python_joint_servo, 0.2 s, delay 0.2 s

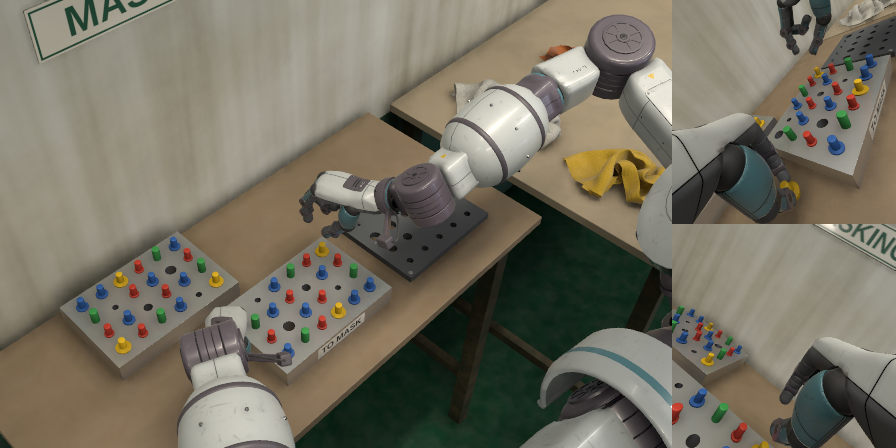R joints 141 15 -104 111 37 -69 95, 743 215 950, 38 14 -92, 86 31 40, 11, tips 21 36 153, 23 80 155, 9 55 93. L joints 67 97 -37 116 101 -42 -11, 628 482 867, 6 -3 -100, -87 48 -6, 0, tips 21 -44 153, 24 -73 155, 9 -54 85. Torso joints 284. Base. Camera -91 840 2031, 54 -43 -72, -61 -79 1
right.servo_j([2.468, 0.264, -1.812, 1.942, 0.646, -1.197, 1.654])
right.gripper.move(0.011)
right.move_thumb(0.021, 0.036, 0.153)
right.move_index(0.023, 0.080, 0.155)
right.move_middle(0.009, 0.055, 0.093)
left.servo_j([1.164, 1.695, -0.639, 2.016, 1.755, -0.733, -0.199])
left.gripper.move(0.000)
left.move_thumb(0.021, -0.044, 0.153)
left.move_index(0.024, -0.073, 0.155)
left.move_middle(0.009, -0.054, 0.085)
torso.move(0.284)
base.move(0.000, 0.000, 0.000)

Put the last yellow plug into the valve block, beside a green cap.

right.servo_j([2.467, 0.263, -1.812, 1.940, 0.646, -1.196, 1.653])
right.move_middle(0.009, 0.055, 0.092)
left.servo_j([1.210, 1.596, -0.501, 1.990, 1.703, -0.931, -0.122])
left.gripper.move(0.001)
left.move_thumb(0.022, -0.048, 0.152)
left.move_index(0.025, -0.068, 0.154)
left.move_middle(0.009, -0.054, 0.084)
